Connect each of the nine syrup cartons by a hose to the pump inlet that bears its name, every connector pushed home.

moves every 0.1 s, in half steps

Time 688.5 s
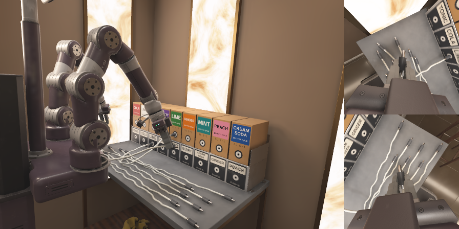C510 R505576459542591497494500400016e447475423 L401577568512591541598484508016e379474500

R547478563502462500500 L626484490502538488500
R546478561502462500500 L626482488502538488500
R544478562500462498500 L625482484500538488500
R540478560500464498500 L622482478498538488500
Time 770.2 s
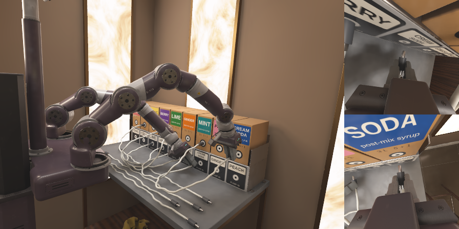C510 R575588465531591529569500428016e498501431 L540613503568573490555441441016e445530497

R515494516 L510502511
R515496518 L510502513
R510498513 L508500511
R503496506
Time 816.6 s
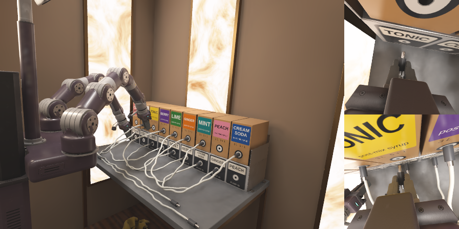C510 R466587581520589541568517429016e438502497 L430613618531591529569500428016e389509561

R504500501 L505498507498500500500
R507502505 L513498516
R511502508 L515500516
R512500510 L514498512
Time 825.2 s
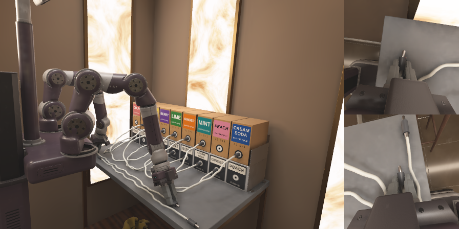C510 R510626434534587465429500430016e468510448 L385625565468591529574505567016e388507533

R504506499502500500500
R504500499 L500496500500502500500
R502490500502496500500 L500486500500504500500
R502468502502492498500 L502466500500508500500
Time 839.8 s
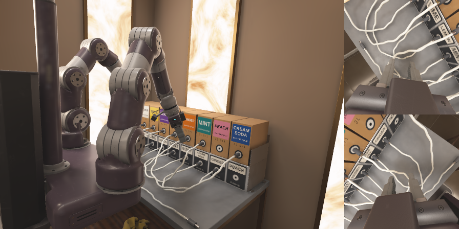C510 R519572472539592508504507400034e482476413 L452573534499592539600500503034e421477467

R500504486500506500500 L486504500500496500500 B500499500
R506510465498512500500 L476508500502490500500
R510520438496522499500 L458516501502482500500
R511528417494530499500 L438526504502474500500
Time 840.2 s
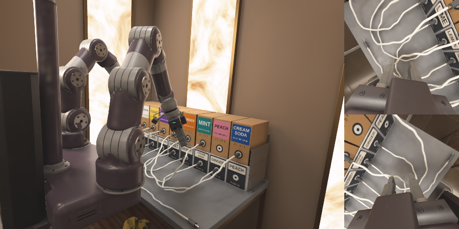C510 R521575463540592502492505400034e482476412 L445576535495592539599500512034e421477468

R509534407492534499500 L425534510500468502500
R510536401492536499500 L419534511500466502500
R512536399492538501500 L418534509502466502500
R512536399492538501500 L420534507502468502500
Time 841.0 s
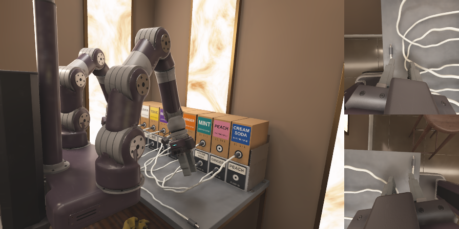C510 R525590425532591474446495416034e489478408 L415590539478591534584500554034e416485477

R507554418492532503500 L439554502502474502500
R506570436494526501500 L451566498502480502500
R507584454496518501500 L463576496500486502500
R505588469498514500500 L473576494500488502500
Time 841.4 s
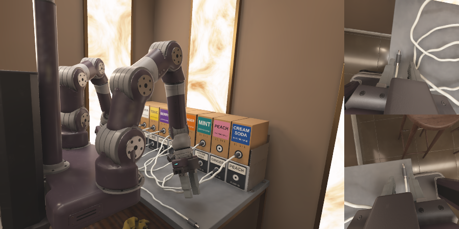C510 R527606411524590464430490429034e498486413 L403606540472591530574500567034e413494484

R503572479498510500500 L481560493
R502548486 L487538494502496500500
R501522492 L493518495502498500500
hold
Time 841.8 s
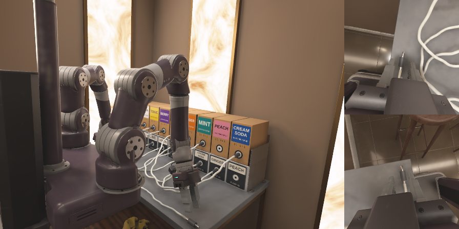C510 R527615408522590462428489432034e504495417 L401614539471591530572500569034e413502486

hold
R500500500
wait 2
L500498500
hold
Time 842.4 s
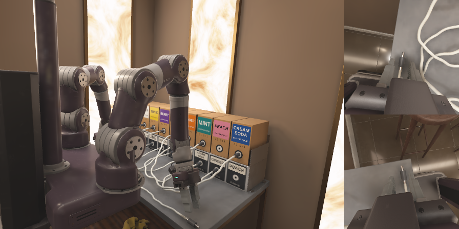C510 R527615408523590463428490432034e504495417 L401613539471591530572500569034e413502486

R500500500 L498498500
hold
hold
hold
R499506494 L502506498
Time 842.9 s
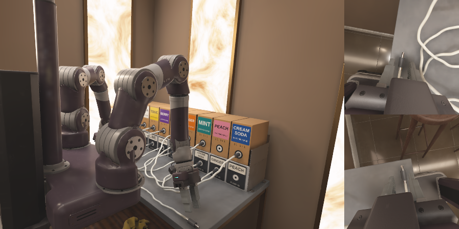C510 R527615409523590463428490432034e504495418 L401613540471591530572500569034e413502486

R498518490 L502516500
R498530488 L502530500
R498538488502500502500 L502538500
R497540492 L502538500
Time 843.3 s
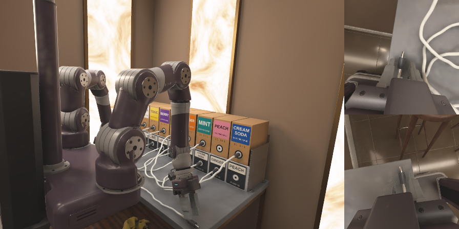C510 R527622407522590463428489432034e506500419 L401620540471591530572500569034e413507488

R497534494e502534502 L502534498
R497524496 L500522498e503520508
R497512496 L499512496
R499508496500500500466 L498504498500500500466
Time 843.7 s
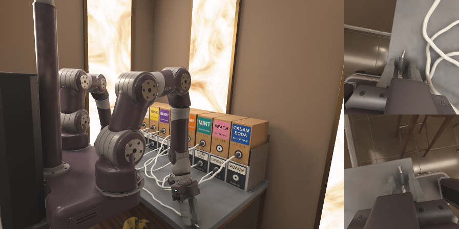C510 R526626406523590464428490431034e507505419 L401625540471591531572499569034e414512489

hold
hold
hold
R495504493 L497502496
R495494493498498502500 L497492496500502502500
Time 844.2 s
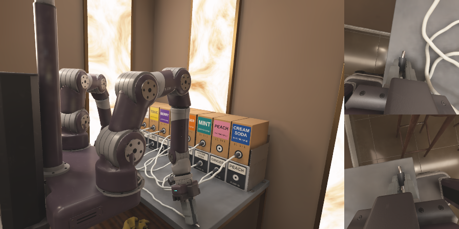C510 R527626407523590464428491431016e506505419 L402625540472591531572499569016e414512489

R497480494500494500500 L500478498500506502500
R502452500502488498500e470460466 L504450499500512500500
R505428503503484495500 L510426500502516498500
R508406511505480495500 L518408501502520498500
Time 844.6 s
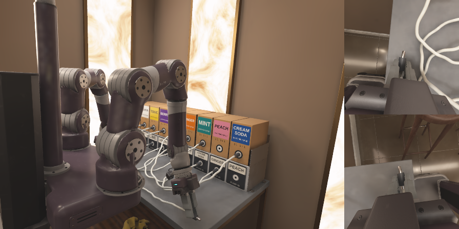C510 R527617407527590467433493426016e501497413 L403616540474591533577499563016e413504486

R513396516505476495500 L529398501502524498500
R522398523506474497500 L543398501500526498500
R530404525506474497500e468432454 L555404499499528496500
R542416534505474495500 L573416498501528496500
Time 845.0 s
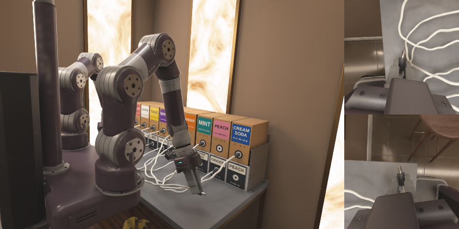C510 R531597412534591477448498415016e492481401 L411595540482591538588498548016e414487478

R551426540505472495500 L587424500501528496500
R555436542508472497500 L597434498500528498500
R557436541508472497500 L601434498499528496500
R557436541508472497500 L601434496501530496500
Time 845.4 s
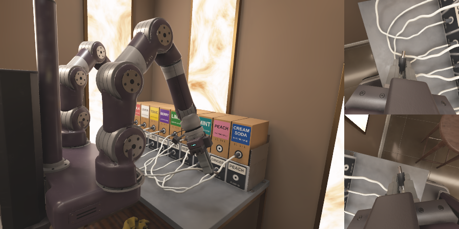C510 R542583421540591489466504406016e490474396 L430581540491590542595496530016e418477473

R555438542508472497500 L598436494501530496500
R551448538510472496500 L599444488499528494500
R546460535510472496500 L602456477499528494500
R539476528510472498500 L603472461499528496500
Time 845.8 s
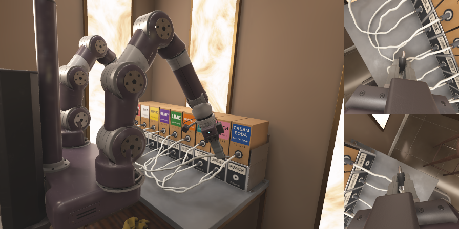C510 R552573428543590501483510402016e490472394 L448570538500590543599493513016e421473468

R532490521508474501500 L603486449499528496500
R527498518508474499500 L604494441499528496500
R527502518508472499500 L604498439499526494500
R525504516508472501500 L604498439497526494500
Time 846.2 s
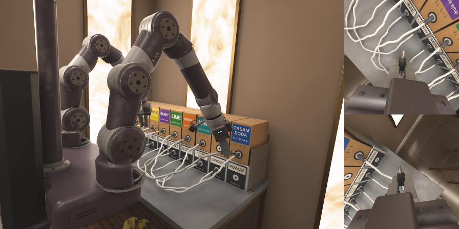C510 R560571434541590516504516401016e494472394 L471568526511590542599492492016e426473464

R525504516508472501500 L605498436497528494500
R525504516508474501500 L605500436497528496500
R525504516508474501500 L603500437499526496500
R525502516511472502500 L601500437499526494500
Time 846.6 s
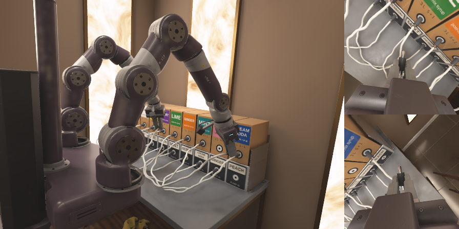C510 R566573437536589528522522405016e500473394 L493568514520590538596490473016e433475463

R523502517511472502500 L603498437497526494500
R523500519508472501500 L603498437497528494500
R523500519508472501500 L603500435497528496500
R523500517509474503500 L601500435497526496500
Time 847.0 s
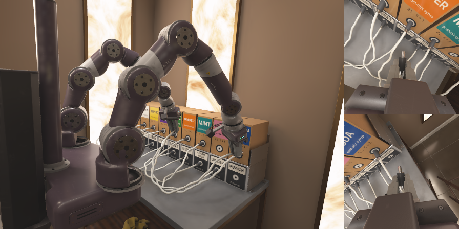C510 R572574441528587540540528412016e507477394 L514567501529590533589487456016e443479461

R523502515509474505500 L601498437497526496500
R525504514507474505500 L601498437497528494500
R527508514507474503500 L600502439497526494500
R530522511507474503500 L591508449497522496500
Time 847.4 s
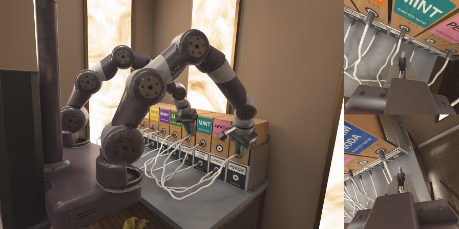C510 R577575444517586549554534423016e516483395 L535568488536590526579485441016e455485459

R534540509509476505500 L579514461497520496500
R524564512511482508500 L567522475497516496500
R509582521512490510500 L558528484497514496500
R491594530514496512500 L549532492500512498500
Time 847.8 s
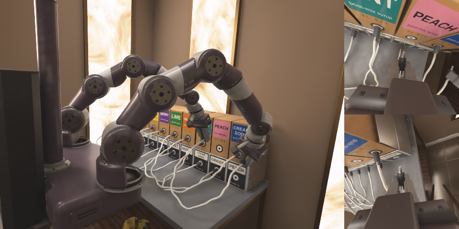C510 R583585446506583556562541433016e529495396 L549571483539590521572484433016e465493458

R476598538516500514500 L540532498500508498500
R470596541516500514500 L531532503500504498500
R471592543514500514500 L521532507500502498500
R473574547512502510500 L511532508500502498500
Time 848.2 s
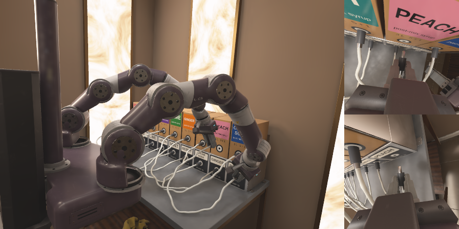C510 R578608455496576565558555440016e537511401 L558579483541589518569483429016e471501460

R477554548507502507500 L508530509
R482528539 L503522508
R486514527 L501514504
R492504513
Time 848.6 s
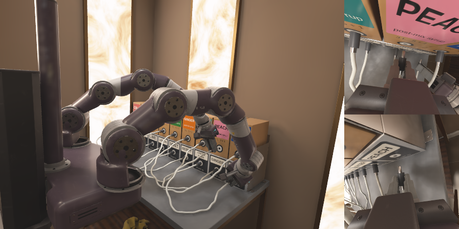C510 R575616463494573568556559441016e539518406 L559585485541589518568483429016e473505461

hold
hold
L498498500
hold
hold
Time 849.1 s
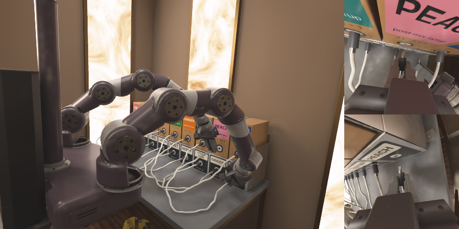C510 R575617464494573568556559441016e539519406 L559585485541589518568483429016e473506461

R496496501 L496498501
R494496501 L494498501
hold
hold
hold
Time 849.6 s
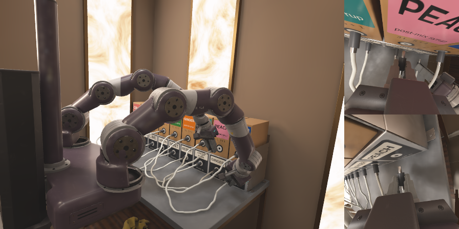C510 R574616464494573568555559441016e538518406 L559585485541589518568483429016e473505461

R504498510498496502500 L505498503498500500500
R511498520495492505500 L509498507496500503500
R513498520 L509500509
R510498515 L508498509
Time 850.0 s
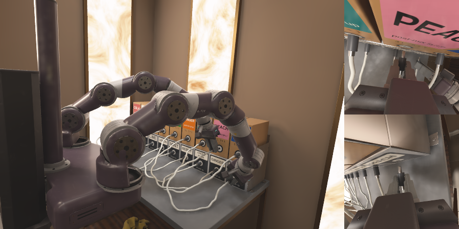C510 R577617467490575565556559442016e540521408 L561585486540590517568483429016e475508462

R503496508
L498496500
hold
hold
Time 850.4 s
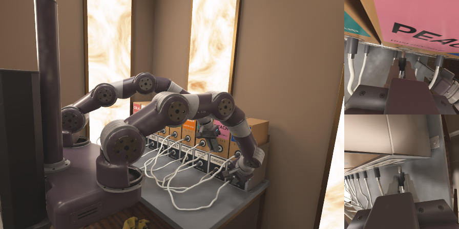C510 R577616468490575566556559442016e540522409 L562585486540590517568483429016e475508462

hold
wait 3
R501496504500500502500 L500498502
R505498507 L505498505
R508498509500500500500 L508498511
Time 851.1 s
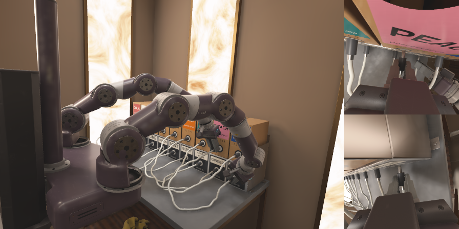C510 R578616468489574566556559442016e540523409 L562585487540590517568483429016e476509462

R510498513 L510498513
R512496514 L510498515
R515496516 L517498518
R522498521 L524498522
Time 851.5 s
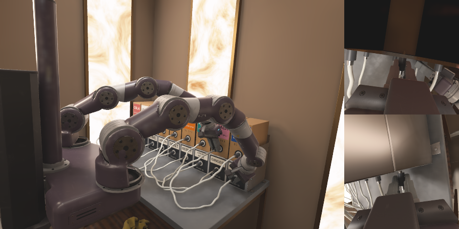C510 R580616471489575565556559442016e541525410 L564585489539591516569483429016e478514464

R524498524 L526498524
R526498524 L529498528
R527498526 L529498528
R524498522 L524498524
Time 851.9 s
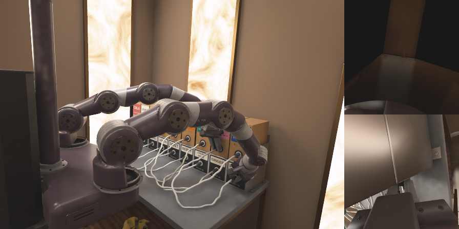C510 R581616472487575565556560442016e542529411 L565585490537592515569484429016e480519466

hold
hold
R517498516 L519498517
R510498511 L512498512
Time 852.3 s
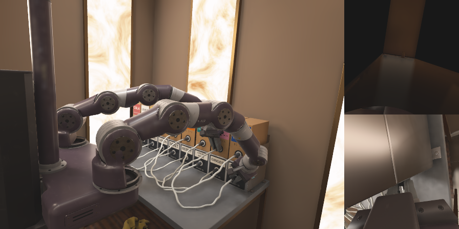C510 R581616472487575565556560442016e542530411 L566585490537591515569483430016e480520466

R503498504 L505498505
R496498499501504496518 L498498498505502493518
R495498497502502498500 L496498499
hold
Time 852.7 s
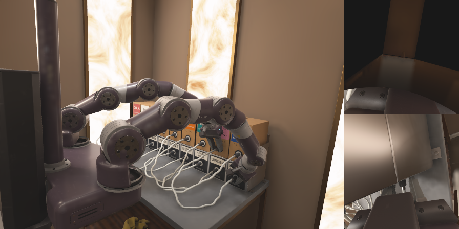C510 R582617472489575565556559442034e541526411 L566585491540590516568483429034e478514465

hold
R495492497 L495492495
R495488493 L491488495
R495482485 L487484494
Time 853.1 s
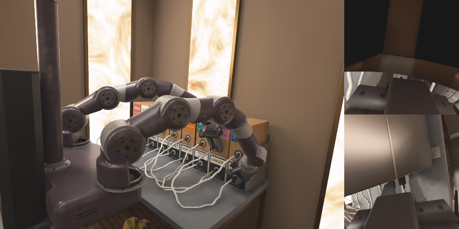C510 R581616471489574566556559442034e541525410 L565584490541590517568483429034e477513464

R497466470497500496500 L474470488
R499448456495500495500 L461456482
R504428447492500489500 L442448477500500502500
R507414440490502485500 L427446477501498504500
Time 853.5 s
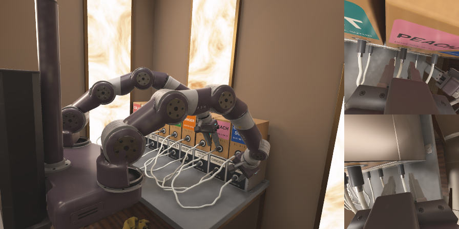C510 R582606463493577564558555440034e538514405 L558577486541590517568483428034e471501461

R510408440487502484500 L417456485501498506500
R510408440485502484500 L408466493499496508500
R501412441484500486500 L401476500497496509500
R485418446484502486500 L397480502498494511500
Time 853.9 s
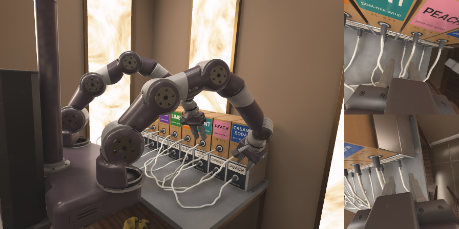C510 R584588450503582557563543435034e530497398 L540570484537591518570485430034e458488459

R457430450482504491500 L395484503498494511500
R430442455481504495500 L395484503498494511500
R412450459481504497500 L393484505498494511500
R404452461481504497500 L395484505498494511500
